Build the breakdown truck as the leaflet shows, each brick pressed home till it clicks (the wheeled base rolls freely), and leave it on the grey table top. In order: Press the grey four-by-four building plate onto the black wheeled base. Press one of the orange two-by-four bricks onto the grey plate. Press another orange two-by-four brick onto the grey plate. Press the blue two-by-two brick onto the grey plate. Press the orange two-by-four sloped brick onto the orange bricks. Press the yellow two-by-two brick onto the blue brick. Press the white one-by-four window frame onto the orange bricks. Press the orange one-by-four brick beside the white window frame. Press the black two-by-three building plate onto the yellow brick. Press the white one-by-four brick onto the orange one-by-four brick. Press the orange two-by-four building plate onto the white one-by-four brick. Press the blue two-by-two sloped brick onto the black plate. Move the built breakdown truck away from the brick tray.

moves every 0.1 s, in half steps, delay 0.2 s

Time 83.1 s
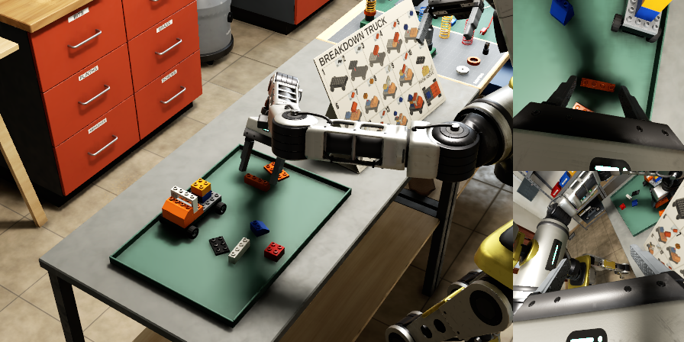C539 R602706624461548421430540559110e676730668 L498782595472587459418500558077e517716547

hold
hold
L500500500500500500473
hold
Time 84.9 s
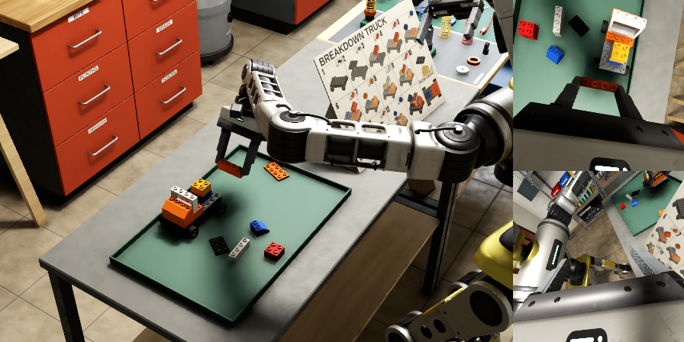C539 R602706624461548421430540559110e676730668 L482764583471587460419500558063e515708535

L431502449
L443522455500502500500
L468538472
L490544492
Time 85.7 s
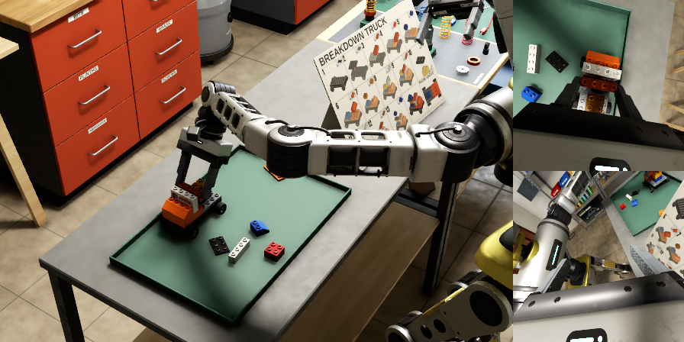C539 R602706624461548421430540559110e676730668 L462768567471587460420500560063e514710527

hold
hold
L500500500
hold
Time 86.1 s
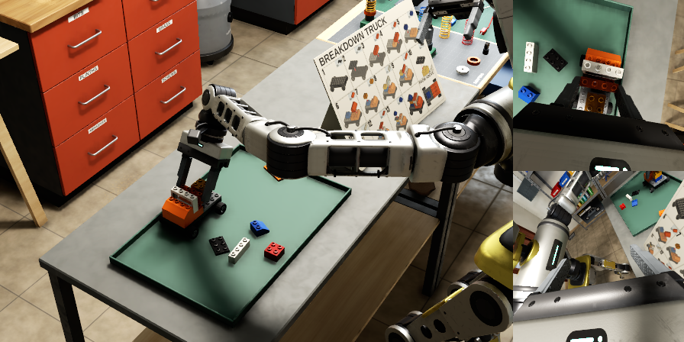C539 R602706624461548421430540559110e676730668 L463770567471587460420500560063e514711527

hold
L496500494500500502500
L492502488
L494504490
L496504496
L498504498
L500506500
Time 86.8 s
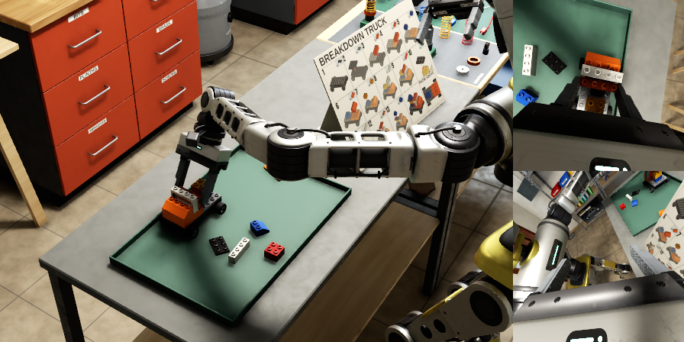C539 R602706624461548421430540559110e676730668 L461771566470587460420500560063e514711526

L502512498
L502516498
L502522496500500498500
L502526494500500496500
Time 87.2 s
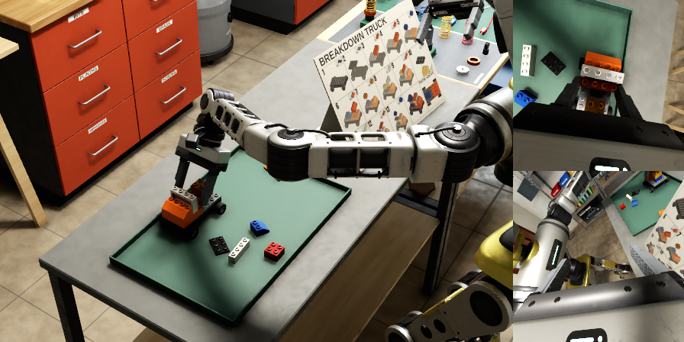C539 R602706624461548421430540559110e676730668 L461771565469586460420499560063e514712526

hold
hold
L502524494
hold
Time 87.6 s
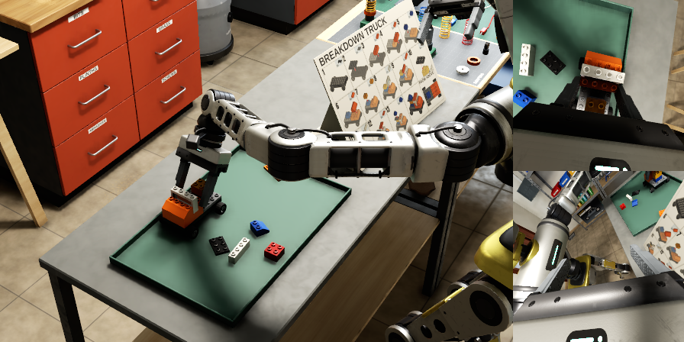C539 R603706624461548421430540559110e676730668 L461772566469586460420499560063e514712527

hold
hold
L502528492
L502532492502500496500
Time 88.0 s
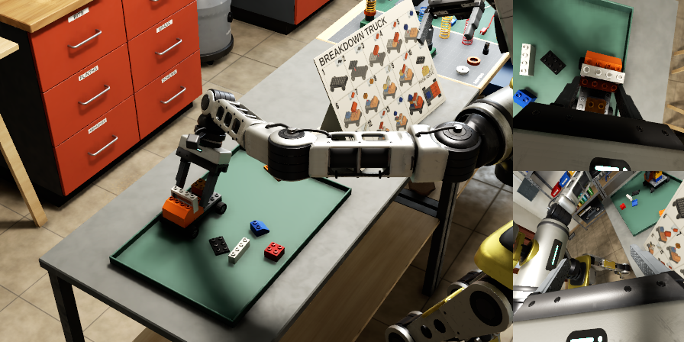C539 R603706624461548421430540559110e676730668 L461772566469586460420500560063e514712527

L502534492
L502536490500500496500
hold
hold
hold
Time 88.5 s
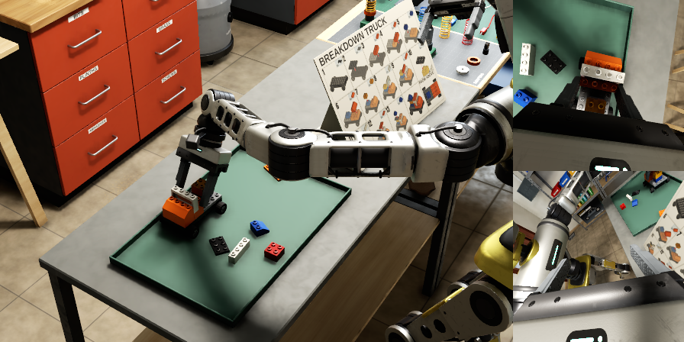C539 R603706624461548421429540559110e676730668 L462772566470587460420500560063e514712527

L502526492
L500518494500500498500
L498510494500500500500
L498502496500500500511e502494498
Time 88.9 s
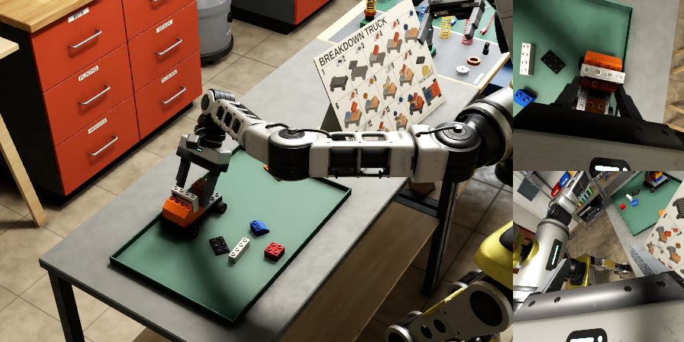C539 R603707624461548421430540559110e676730668 L462772566470587460420500560063e514712527

L500500498e500494500
L500500500e502494498
hold
L500494500
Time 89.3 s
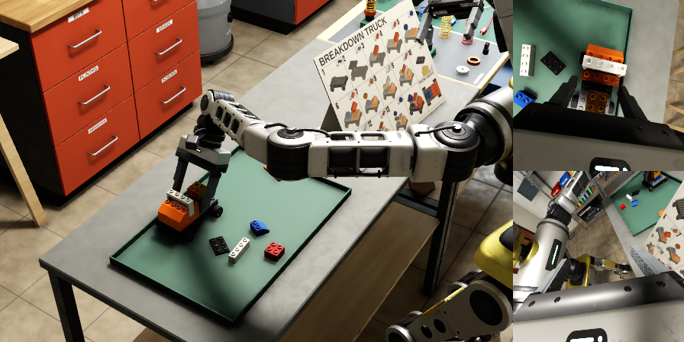C539 R602706624461548421430540559110e676729668 L461772565470587460420500560074e514711526

L500474500
L500448500
L500426500500502500500
L500416498500510500500
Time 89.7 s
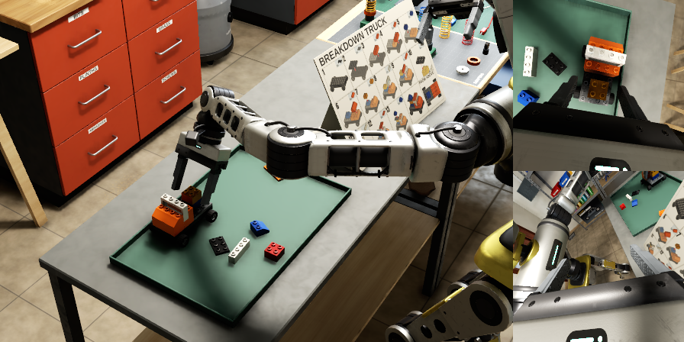C539 R602706624461548421430540559110e676730668 L461768565470587460420500560074e514710526

L504436490500530500500
L508466482500548500500
L508488480500556500500
L510498482500558500496
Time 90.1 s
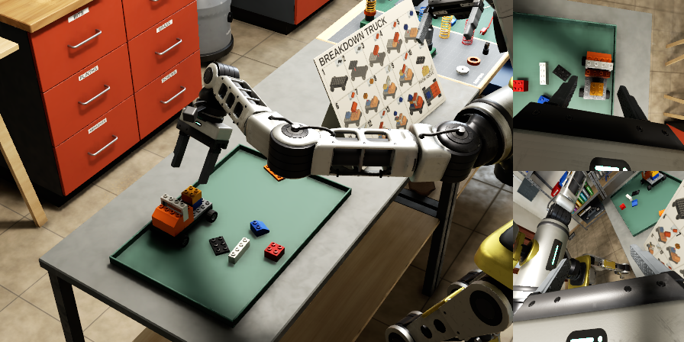C539 R602706624461548421430540559110e676730668 L462753564464587466431499572074e515705521

L510506484500560500500
L510510484500560500494
L512512482500558500500
L514516482500558500495
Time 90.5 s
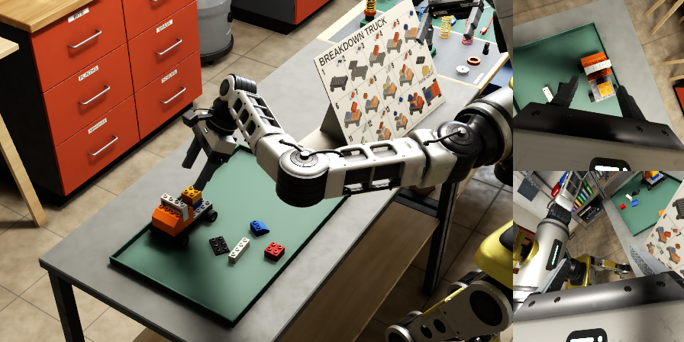C539 R602706624461548421430540559110e676730668 L464753560452587485469499595064e518707504

L514518484500558498500
L514520484498558498495
L514520484500560500500
L516522482500560500494
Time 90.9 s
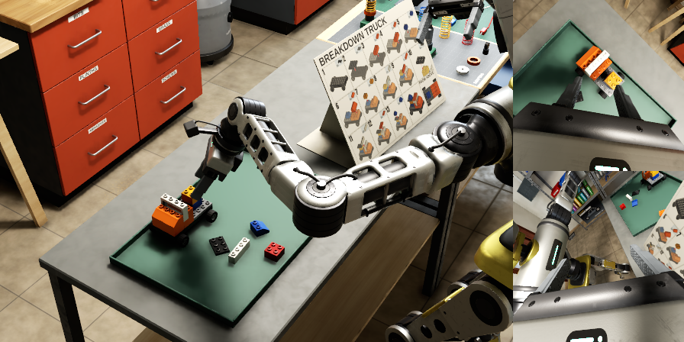C539 R602706624461548421430540559110e676730668 L467756556451587507513500599054e525711489

L518524482500558500500
L518528482500558500500e536516464
L518530482500560500500e530518470
L518532482500560500500e524514478
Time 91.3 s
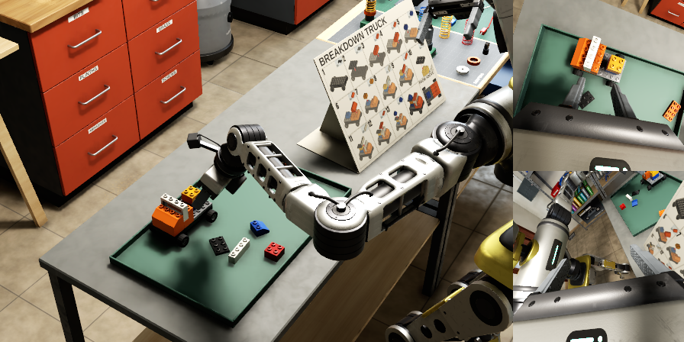C539 R602706624461548421430540559110e676730668 L471761553458587527554500584048e533714479

L518538480498558500500
L518542482500556500497
L516548484500544500500
L510546488500530502500
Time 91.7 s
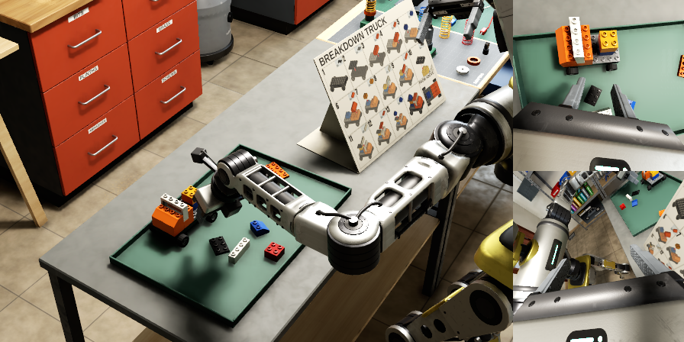C539 R602706624461548421430540559110e676729668 L475769549474587542585500553048e538717473

L506532496498516502500
L502516500
hold
hold
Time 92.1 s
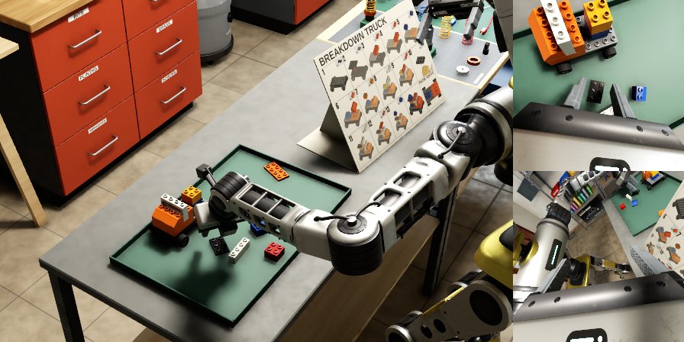C539 R602706624461548421430540559110e676729668 L476777547482587546594501535045e539717473

hold
L500522500502500498500
L500540500
L500538498
L500526500
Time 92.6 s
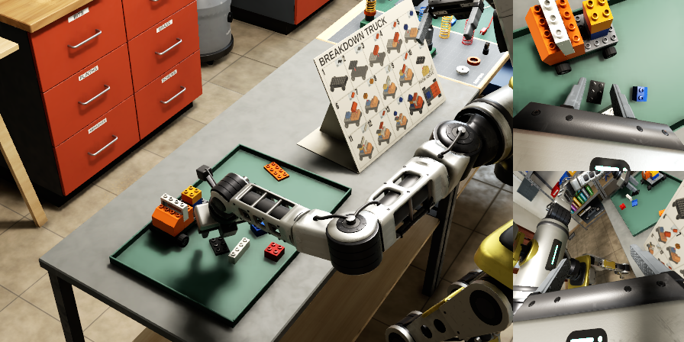C539 R602706624461548421430540559110e676729668 L477779547482587547594500535045e538717473

L500514500
hold
hold
L500500500500500500473
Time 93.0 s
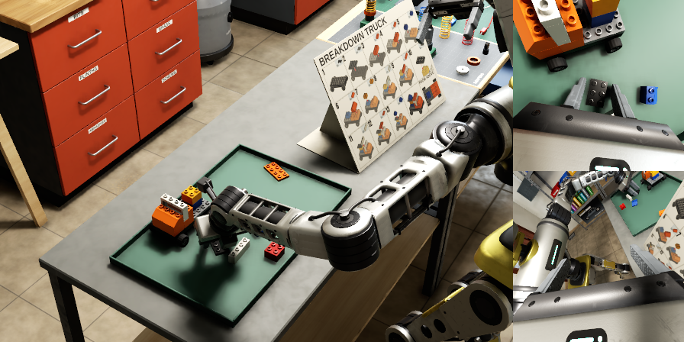C539 R602706624461548421430540559110e676729668 L477785547483587547594499535045e537716474

hold
hold
hold
hold
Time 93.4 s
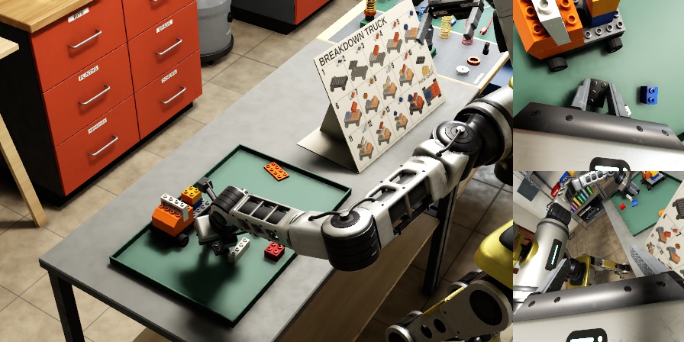C539 R602706624461548421430540559110e676729668 L477785547483587547594500535031e537716474

hold
L498472502500494500500
L496442506500486500500e510510492
L494426516500470500500
L488424522500454500500
L486436526498446498500
